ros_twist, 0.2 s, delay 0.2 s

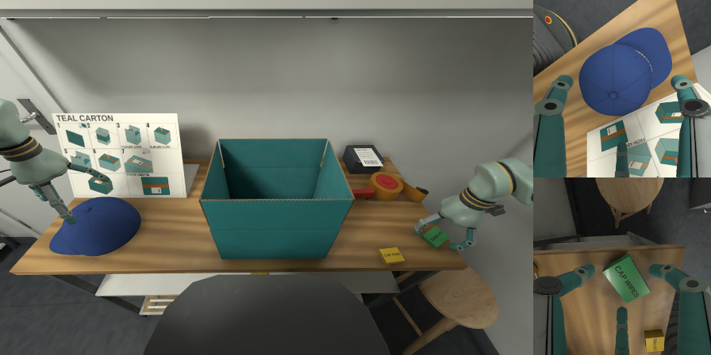R 410 -526 826, 0 0 -100, -85 53 1, 86, tips 0 -51 147, 44 25 147, -45 26 146. L 442 528 956, 0 0 -100, 0 100 0, 142, tips 0 82 147, 71 -41 147, -71 -41 147. Base. Head 0 45. Camera 107 0 1366, 71 0 -71, 0 -100 0

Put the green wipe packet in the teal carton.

right_twist: {linear: {x: 0.000, y: 0.000, z: 0.000}, angular: {x: 0.00, y: 0.00, z: 0.00}}
right_gripper: {position: 0.085}
right_thumb: {thumb_x: 0.000, thumb_y: 0.008, thumb_z: 0.000}
right_index: {index_x: -0.009, index_y: -0.008, index_z: 0.000}
right_middle: {middle_x: 0.011, middle_y: -0.005, middle_z: 0.000}
left_twist: {linear: {x: 0.000, y: 0.000, z: 0.000}, angular: {x: 0.00, y: 0.00, z: 0.00}}
left_gripper: {position: 0.142}
left_thumb: {thumb_x: 0.000, thumb_y: 0.000, thumb_z: 0.000}
left_index: {index_x: 0.000, index_y: 0.000, index_z: 0.000}
left_middle: {middle_x: 0.000, middle_y: 0.000, middle_z: 0.000}
cmd_vel: {linear: {x: 0.000, y: 0.000}, angular: {z: 0.00}}
head: {pan: 0.00, tilt: 0.00}
